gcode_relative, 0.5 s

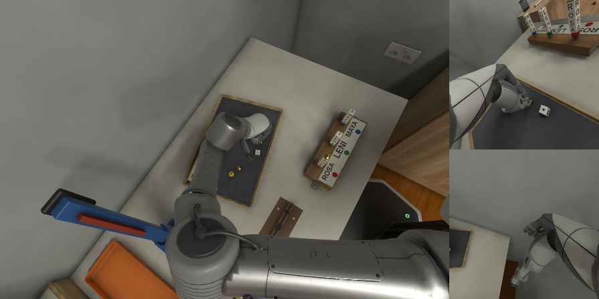R 623 -40 461, 0 0 -100, 100 0 0, 104, tips 9 -10 133, 25 112 135, 7 113 135, -11 113 131. L 551 227 34, 0 0 -100, 0 100 0, 0, tips 17 -43 135, 18 -56 135, 7 -47 80, -11 -44 71. Camera 331 442 778, 34 -12 -93, -63 -77 -13

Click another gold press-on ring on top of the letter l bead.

T2 G91 G1 X-4.9 Y-4.9 Z29.2 A-0.1 B0.1 C-5.9 S0.0
T2 M100 (thumb) -0.9 -1.7 -1.1
T2 M100 (index) 0.9 2.6 -0.9
T2 M100 (middle) 0.0 -0.1 -6.1
T2 M100 (ring) 0.0 -1.2 -4.8
